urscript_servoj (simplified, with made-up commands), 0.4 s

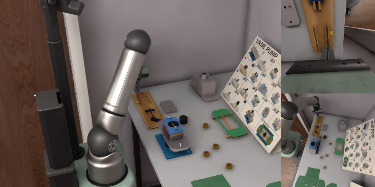R joints -32 34 40 100 -27 55 -8, 288 456 907, 1 0 -100, -100 -2 -1, 3. Torso joints 462. Base. Camera -107 -1229 1993, 20 82 -54, 96 -27 -5
servoj([-0.5616, 0.5984, 0.6946, 1.7517, -0.4629, 0.9599, -0.1471])
rq_move(249)
set_torso([0.462])
set_base([0.000, 0.000, 0.0000])

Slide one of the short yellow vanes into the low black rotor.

servoj([-0.4560, 0.4713, 0.7494, 1.7937, -0.3765, 1.0238, -0.2391])
rq_move(255)
